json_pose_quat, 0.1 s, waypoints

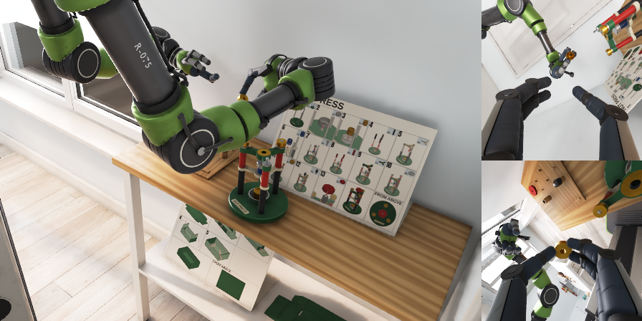R 525 57 314, -28 64 -71, -27 -76 -58, 16, tips 0 -17 145, 12 16 147, -12 17 147. L 517 235 320, 8 -98 15, 68 -6 -73, 32, tips 0 25 146, 12 -24 147, -12 -24 147. Base. Camera -32 -770 770, 47 69 -55, 85 -52 7
{"right": {"position": [0.525, 0.057, 0.314], "rotation": [0.333, -0.921, 0.083, 0.184], "gripper": 0.016, "thumb": [0.000, -0.017, 0.145], "index": [0.012, 0.016, 0.147], "middle": [-0.012, 0.017, 0.147]}, "left": {"position": [0.517, 0.235, 0.320], "rotation": [0.300, 0.209, 0.616, -0.698], "gripper": 0.032, "thumb": [0.000, 0.025, 0.146], "index": [0.012, -0.024, 0.147], "middle": [-0.012, -0.024, 0.147]}, "base": [0.000, 0.000, 0.000]}

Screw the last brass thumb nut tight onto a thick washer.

{"right": {"position": [0.521, 0.012, 0.304], "rotation": [0.195, -0.971, 0.008, 0.134], "gripper": 0.002, "thumb": [0.000, -0.001, 0.138], "index": [0.012, 0.002, 0.141], "middle": [-0.012, 0.002, 0.141]}, "left": {"position": [0.517, 0.235, 0.321], "rotation": [0.300, 0.209, 0.619, -0.695], "gripper": 0.033}}
